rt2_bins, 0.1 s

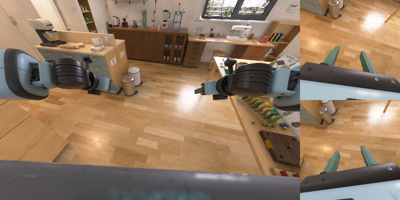R 486 -231 365, 67 9 -74, 14 -99 0, 60. L 491 227 363, 66 -9 -74, -14 -99 0, 60. Base. Head 3 45. Camera 111 4 671, 70 4 -71, 5 -100 0

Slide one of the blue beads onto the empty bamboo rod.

0 128 128 128 128 128 128 117 128 128 128 128 128 128 117 145 133 125 128 128
